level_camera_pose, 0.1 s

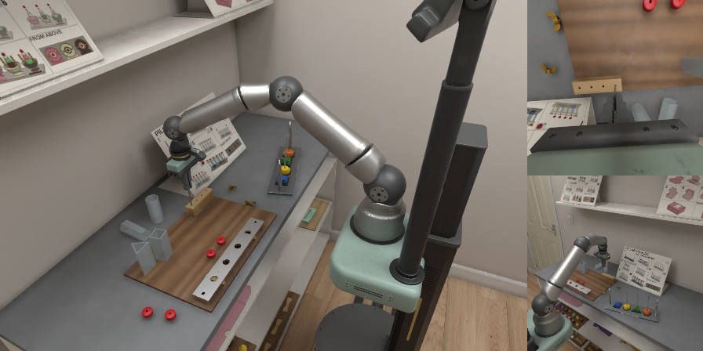R -300 714 993, 0 100 0, -43 0 -90, 4. Camera 1671, -3 57 82, 100 5 0
R425679498500600500457500410004

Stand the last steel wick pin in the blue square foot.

R425674498500600500457500410000
